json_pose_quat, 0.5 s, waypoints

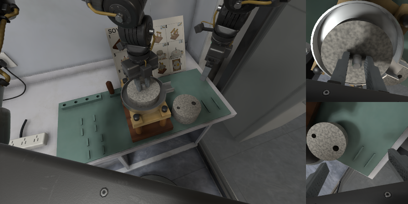R 592 -106 998, 2 5 -100, 97 -24 1, 107. L 459 126 984, -3 -4 -100, 72 -69 0, 28. Base. Head 12 55. Camera 121 15 1383, 56 12 -82, 21 -98 0
{"right": {"position": [0.592, -0.106, 0.998], "rotation": [0.015, -0.786, -0.618, -0.025], "gripper": 0.107}, "left": {"position": [0.459, 0.126, 0.984], "rotation": [0.010, 0.919, 0.394, -0.021], "gripper": 0.028}, "base": [0.000, 0.000, 0.000], "head": [0.211, 0.960]}

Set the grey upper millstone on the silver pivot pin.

{"right": {"position": [0.580, -0.077, 0.941], "rotation": [0.111, -0.906, -0.403, 0.063], "gripper": 0.087}, "left": {"position": [0.455, 0.082, 1.036], "rotation": [0.036, 0.948, 0.314, 0.032], "gripper": 0.060}}
